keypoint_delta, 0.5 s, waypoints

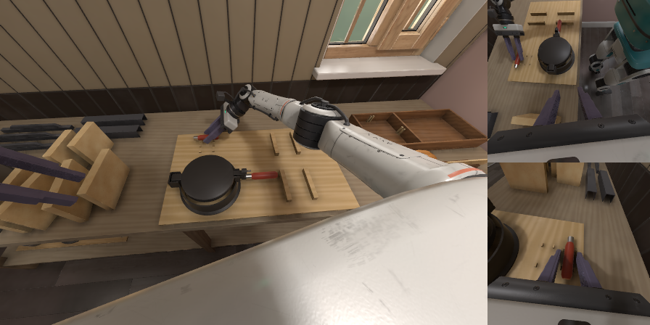R -158 507 509, -70 71 -6, -8 0 100, 40. L -349 296 151, 48 87 14, 28 0 -96, 45. Base. Head -19 54. Camera 536, 0 81 59, 100 0 0

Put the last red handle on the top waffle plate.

R499499500497501540504500461 L500500500 B500500500
